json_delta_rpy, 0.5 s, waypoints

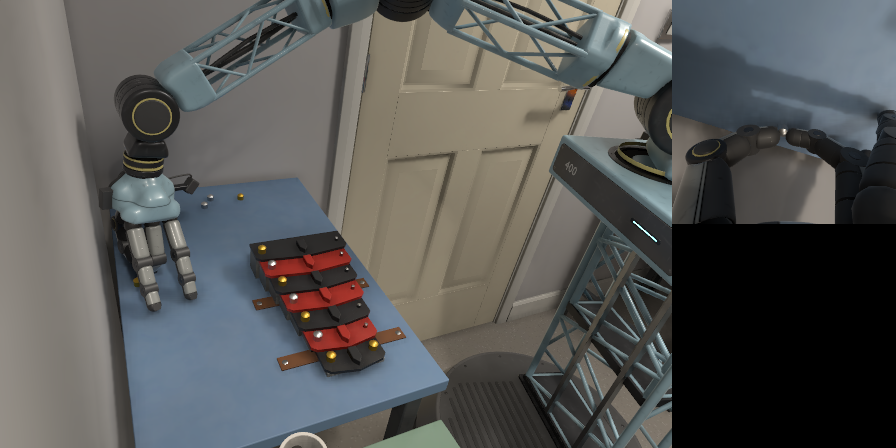R 938 -27 10, 13 9 -99, -60 80 0, 6, tips 0 -17 158, 30 120 161, 0 12 160, -30 117 163. Camera 743 665 555, -17 -83 -54, -99 13 11

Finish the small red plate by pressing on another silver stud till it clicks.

{"arm": {"position": {"x": -25.7, "y": 12.5, "z": 55.3}, "rotation": {"roll": 0.0, "pitch": 0.1, "yaw": -5.2}, "grip": 0.00, "thumb": {"thumb_x": 0.0, "thumb_y": 5.0, "thumb_z": -2.9}, "index": {"index_x": 0.0, "index_y": -10.3, "index_z": 7.5}, "middle": {"middle_x": 0.0, "middle_y": -8.7, "middle_z": -3.9}, "ring": {"ring_x": 0.0, "ring_y": -2.8, "ring_z": 2.8}}}
